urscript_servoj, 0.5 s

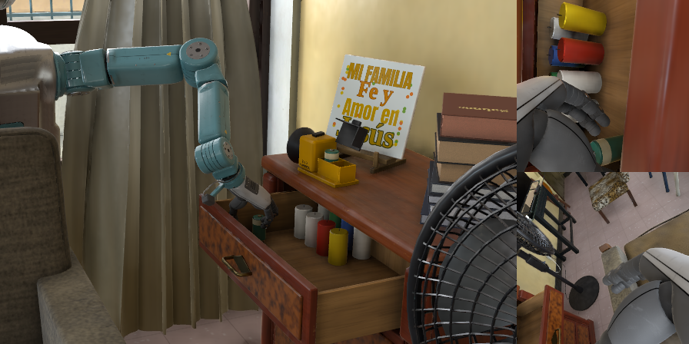R joints 117 38 -47 141 -100 91 -16, 420 -32 464, 21 91 -35, 83 -36 -42, 96, tips 15 -12 123, 21 106 124, 4 106 125. L joints -52 118 35 94 67 -83 87, 456 544 67, -53 15 -84, -46 -88 14, 53, tips 15 -13 124, 21 -81 125, 4 -81 125. Torso joints 135. Camera 1929 -276 721, -83 47 -30, 49 87 2
servoj([2.0349, 0.6719, -0.8168, 2.4650, -1.7524, 1.5964, -0.2876]) # right
rq_move(0) # right
set_thumb([0.015, -0.012, 0.123]) # right
set_index([0.021, 0.106, 0.124]) # right
set_middle([0.004, 0.106, 0.125]) # right
servoj([-0.9048, 2.0607, 0.6118, 1.6445, 1.1619, -1.4436, 1.5108]) # left
rq_move(113) # left
set_thumb([0.015, -0.013, 0.124]) # left
set_index([0.021, -0.081, 0.125]) # left
set_middle([0.004, -0.081, 0.125]) # left
set_torso([0.135])

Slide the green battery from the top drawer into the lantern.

servoj([2.0333, 0.6732, -0.8168, 2.4644, -1.7530, 1.5953, -0.2895]) # right
servoj([-0.8521, 1.9626, 0.5711, 1.6193, 1.1075, -1.3953, 1.4083]) # left
rq_move(128) # left
set_thumb([0.016, -0.017, 0.124]) # left
set_index([0.021, -0.080, 0.125]) # left
set_middle([0.004, -0.080, 0.125]) # left
